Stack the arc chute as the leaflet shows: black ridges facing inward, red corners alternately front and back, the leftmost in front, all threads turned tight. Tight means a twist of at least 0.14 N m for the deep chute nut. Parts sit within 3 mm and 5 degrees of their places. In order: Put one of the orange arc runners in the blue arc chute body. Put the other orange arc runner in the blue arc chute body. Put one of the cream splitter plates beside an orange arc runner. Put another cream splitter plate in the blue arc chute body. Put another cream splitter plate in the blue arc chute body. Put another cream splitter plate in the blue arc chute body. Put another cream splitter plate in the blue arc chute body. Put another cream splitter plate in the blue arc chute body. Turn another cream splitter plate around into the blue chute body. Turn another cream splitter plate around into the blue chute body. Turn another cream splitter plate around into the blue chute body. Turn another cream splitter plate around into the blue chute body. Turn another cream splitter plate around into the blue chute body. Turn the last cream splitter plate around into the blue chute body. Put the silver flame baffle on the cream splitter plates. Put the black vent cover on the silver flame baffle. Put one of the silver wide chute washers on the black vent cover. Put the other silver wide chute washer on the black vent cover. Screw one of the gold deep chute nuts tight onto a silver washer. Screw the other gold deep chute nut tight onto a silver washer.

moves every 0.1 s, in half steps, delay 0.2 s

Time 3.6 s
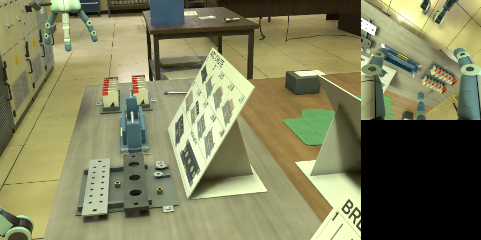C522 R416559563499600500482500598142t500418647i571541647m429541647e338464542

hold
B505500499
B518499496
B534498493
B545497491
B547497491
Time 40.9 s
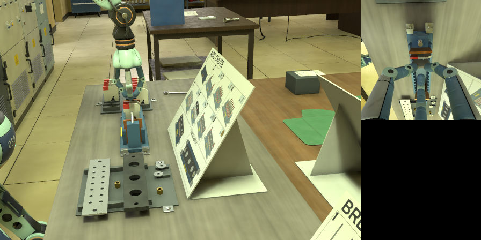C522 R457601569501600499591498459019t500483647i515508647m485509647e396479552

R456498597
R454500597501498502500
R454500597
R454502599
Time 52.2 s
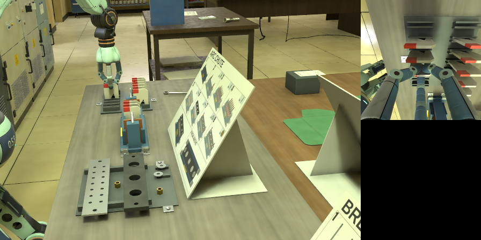C522 R430614632500600500593500462006t500492647i509505647m487508647e392489584

R500454500t500515490i478487484m526485483
R500430500t500517489i478488483m525486482
R499412498m524487483
R502398491
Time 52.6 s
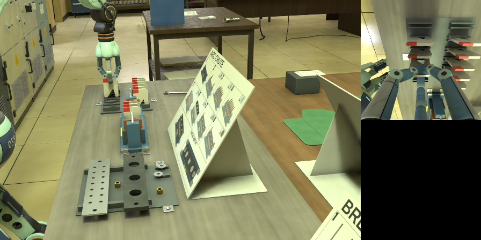C522 R430607632500600500593500462001t500493646i506503645m490506646e390486582

R506396478t500516490i479488484
R520424445
R532456413
R538482396
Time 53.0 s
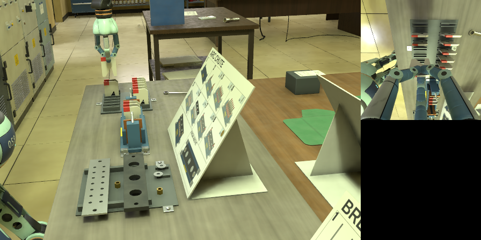C522 R431586628500600500593500463000t500494645i506503645m490506646e383477573

R541494391
R541500391
R541500391
R539502392
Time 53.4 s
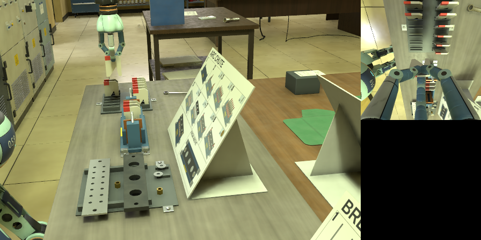C522 R440582605500600501593501462000t500494645i506503645m490506646e381473562

R541500390
R541500390
R541500391
R542500393
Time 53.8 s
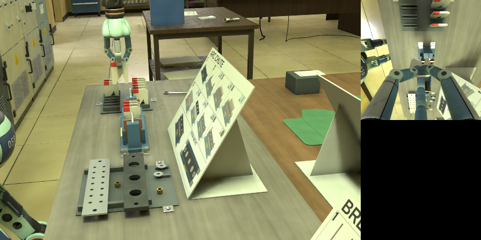C522 R449582581500600501593501462000t500494645i506503645m490506646e382471553

R537504401
R530518419
R521534447
R510544475
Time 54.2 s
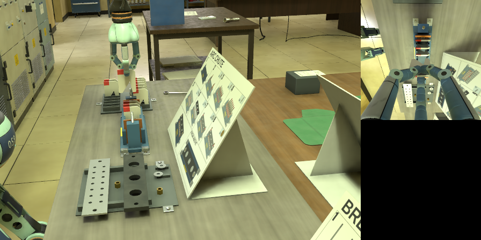C522 R458583559500600501593501462000t500494645i506503645m490506646e385472547

R502544493
R500528500
R501508502
hold
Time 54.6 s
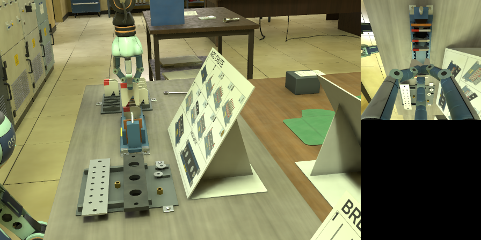C522 R460592554499600500593501462000t500494645i506503645m490506646e391475545

hold
R501518502495506497500
R503538503491510496500
R503542503493508498500
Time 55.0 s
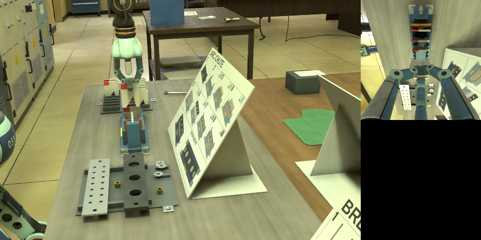C522 R460592554500600500592500462000t500494645i506503645m490506646e392475546

R501534502
R498528501
R499520498
R500512500
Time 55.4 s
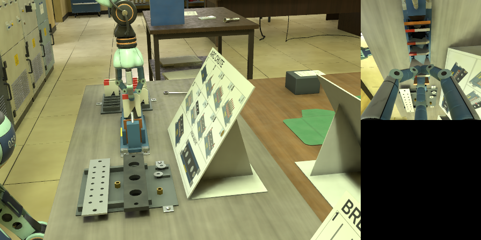C522 R460601554501600496590497457000t500494645i506503645m490506646e396478547

R500504500
hold
hold
R500518500
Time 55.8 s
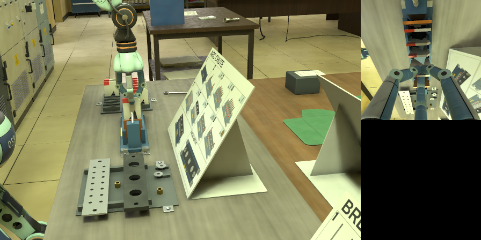C522 R460603554502600496590497458000t500494645i506503645m490506646e397479547

R500538500
R501542498502498499500
R499538498t500513492i483491488m518490488
R499524498t500504498i494497497m507496497
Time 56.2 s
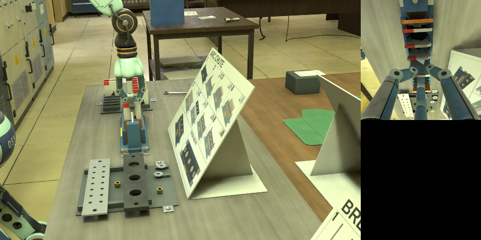C522 R460608554501600496591497458000t500494645i506503645m490506646e400481548

R500510500t500499500i501500500m499500500
Rt500497500i503502500m498502500
Rt500496499i503502499m497502499
hold
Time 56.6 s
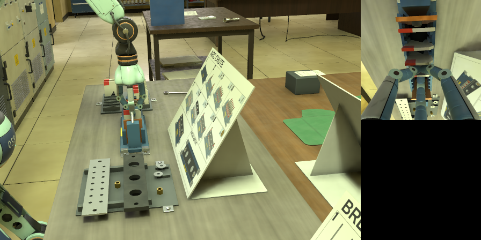C522 R460613554502600497591497458004t500492646i507503646m488507647e403484548

Rt500498500i502501500
R500496500t500495501i505503501m498501500
R500474500502500501500t500494501i505504501
R499450502
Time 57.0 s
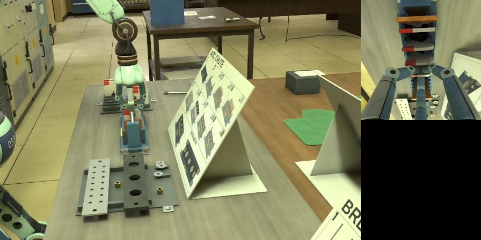C522 R460613554502600497591497458010t500488645i510505645m486509646e403484548

R495430512502500501500i503502501
R489426530505500503500
R478450564
R467484594
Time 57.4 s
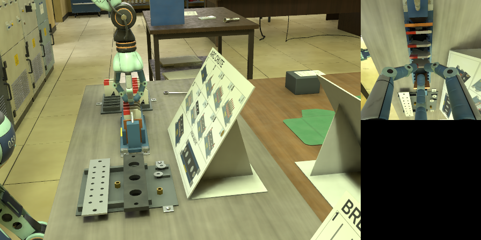C522 R459601556501600499591499458019t500483646i515508646m485509646e397479547

R465500607500498500500
R463500607
R462500606502498501500
R463500607502498501500
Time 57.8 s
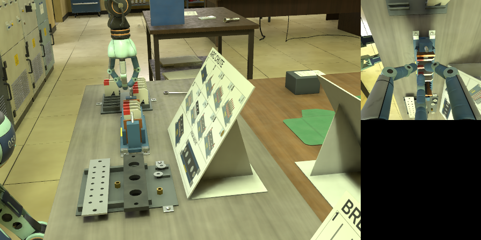C522 R452597576501600499591499459019t500483646i515508646m485509646e391476553

R463502607
R463500607502498499500
R463500607
R463500607502498501500
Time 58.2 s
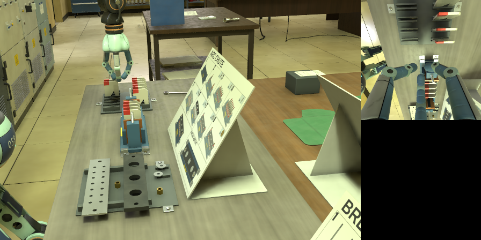C522 R443596599500600499592499460019t500483646i515508646m485509646e389476562

R464502605
R462502606501498502500
R465504599
R468508589502498499500
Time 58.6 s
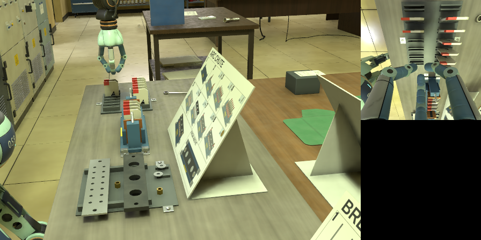C522 R435597623500600499592500461019t500483646i515508646m485509646e387479572

R482524555
R493536521
R499526504
R500510500
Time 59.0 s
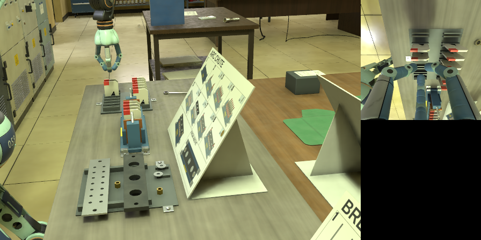C522 R429600639500600499593499462019t500483646i515508646m485509646e387484582

hold
hold
R501514502
R499530504
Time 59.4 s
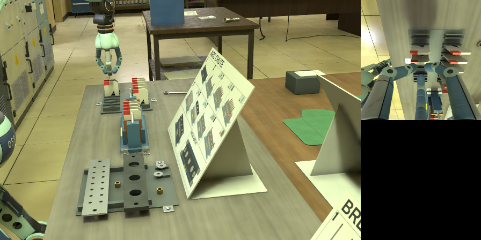C522 R429603639500600500593500462019t500483646i515508646m485509646e388486584

R499538504
R499536502
R498532501
R500526500t500504500i496498500m503498500
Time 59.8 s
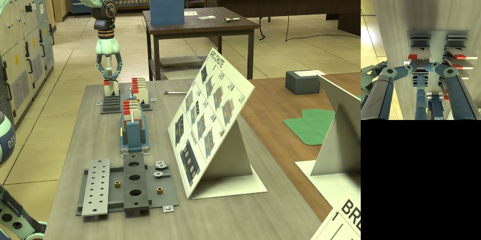C522 R429609639500600500593500462019t500483646i516508646m485509646e390488586

R500518500
R500510500t500504500i496498500m503498500
Rt500504500i496498500m504498500
Rt500504500i496498500m503498500
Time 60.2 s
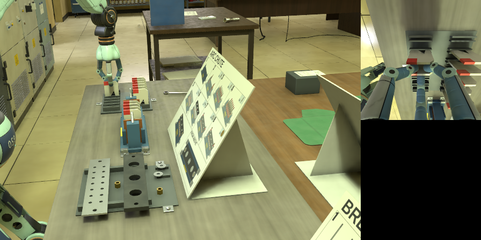C522 R429614639500600500593500462013t500486646i513507647m487508646e391491588

Rt500504500i496498500m504498500
Rt500499500i495498500m499500500
Ri495497500
Rt500501500i498499499m502499499
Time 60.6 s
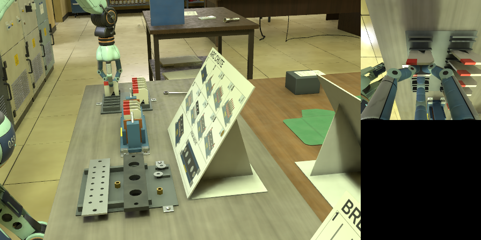C522 R429614639500600500593500462007t500490647i509505647m489507647e391491588

R500498500t500509496i490495493m512493494
R500478500t500516492i482491487m521489488
R500454500t500519489i477488482m525486482
R500428500t500517490
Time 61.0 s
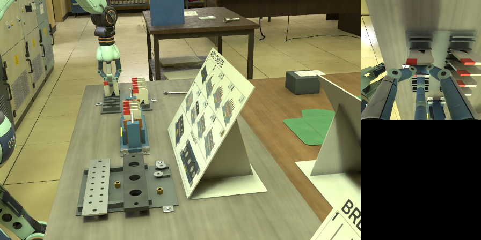C522 R429613639500600500593500462003t500491646i506502646m489506646e391491588

R499410498m524486483
R502398491
R506396478
R520422443
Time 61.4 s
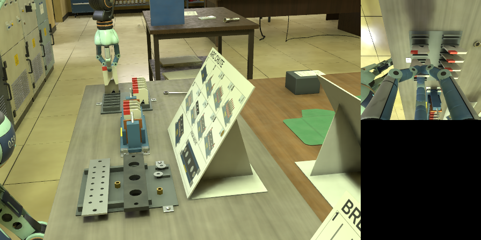C522 R429597639501600500593500462001t500493645i506502645m490506646e387484583

R531456409
R535484393
R536496389
R536500389
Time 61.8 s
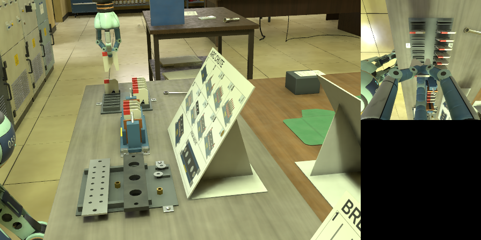C522 R434582624500600501593500462001t500493645i506502645m490506646e382476571

R536500389
R538500388
R537502391
R538500388
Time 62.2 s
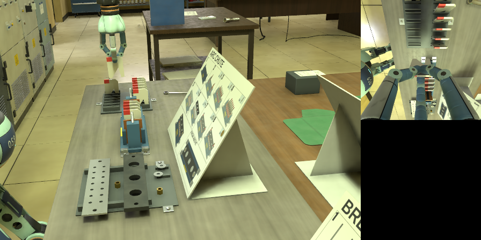C522 R442582600500600501593500462001t500493645i506502645m490506646e381472560

R538500386
R538500386
R537500391
R537500391
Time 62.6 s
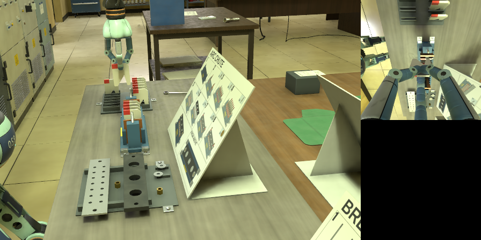C522 R451582575500600501593500462001t500493645i506502645m490506646e382471551

R536504395
R528518418
R520534443
R511544472
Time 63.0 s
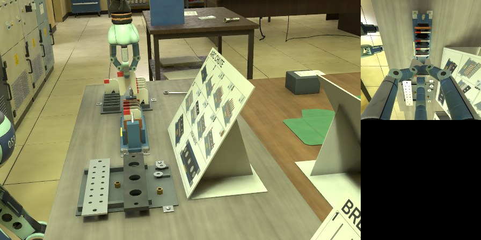C522 R459583552500600501593500462001t500493645i506502645m490506646e385472545

R504544493
R500528500
hold
hold
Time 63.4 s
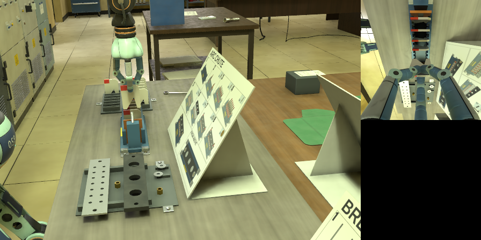C522 R461591547500600501593500462001t500493645i506502645m490506646e391475543

hold
R501520502494502502500
R503538503489504505500
R503540503
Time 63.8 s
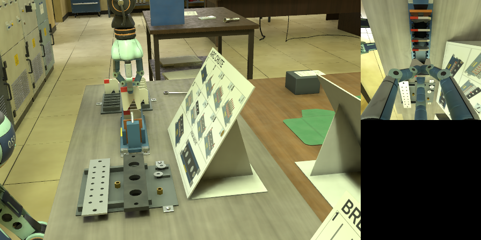C522 R461592547500600500592500462001t500493645i506502645m490506646e392475543

R500536500
R498528499
R500520500
R500510500
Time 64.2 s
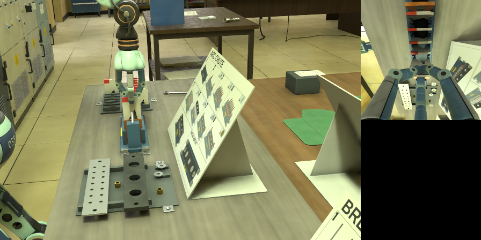C522 R461601547498600496592500461001t500493645i506502645m490506646e397479544

R500504500
hold
hold
R500518500
R500538500
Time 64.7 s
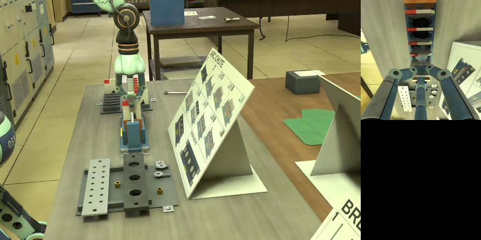C522 R461603547498600496592500461001t500493645i506502645m490506646e399480545

R500544500
R500538500t500512493i483492488m518489488
R500524500t500504498i494497497m506496497
Rt500499500i501500500m499500500
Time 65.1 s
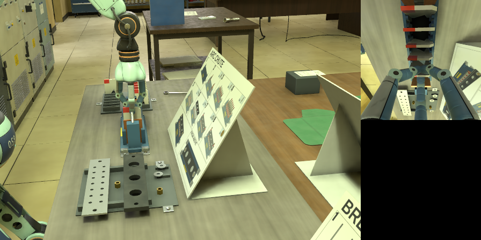C522 R461610547498600496592500461001t500493645i506502645m490506646e403483545

Rt500497500i503502500m498502500
R500500500t500497500i503502500m498502500
Rm498501499
Ri501501500
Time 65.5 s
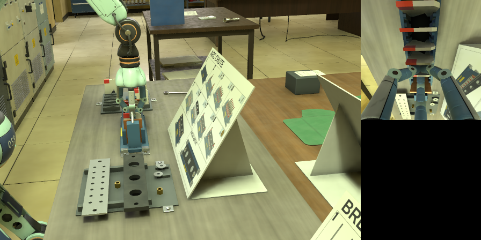C522 R461613547498600496592500461005t500490646i508503646m488507647e404485545

R500496500t500496500i505504500m498501500
R500474500502500499500t500495500i506504500
R499448502504500499500t500495501
R493428514506498498500i503502501
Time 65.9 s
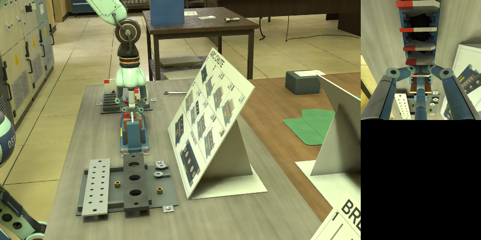C522 R461613547498600496592500461011t500488646i510505646m486508646e404485545

R488426532505498497500
R478452566503500497500t500499500
R470486595i500501500
R466500611
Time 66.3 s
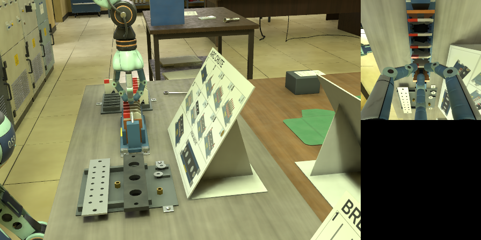C522 R460598550500600499592499461018t500483647i515508646m485509646e395477545

R466500611
R466500611502500501500
R465500609
R465500609
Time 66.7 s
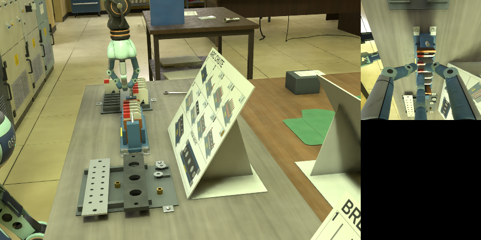C522 R452596573501600499592499461019t500482646i515509646m485509646e390475553

R465500609
R465500609502498499500
R465502609
R465502609
